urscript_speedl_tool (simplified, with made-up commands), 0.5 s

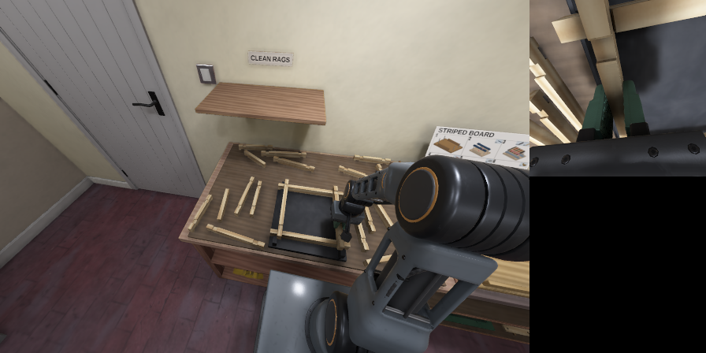R 282 613 316, 0 100 0, -98 0 18, 15. Base. Camera 1506, 0 74 67, 100 0 0

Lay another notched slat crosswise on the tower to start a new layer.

speedl(in_tool([0.000, 0.000, 0.000, 0.00, 0.00, 0.00]), a=5)
rq_move(143)
set_base([0.000, 0.000, 0.000])
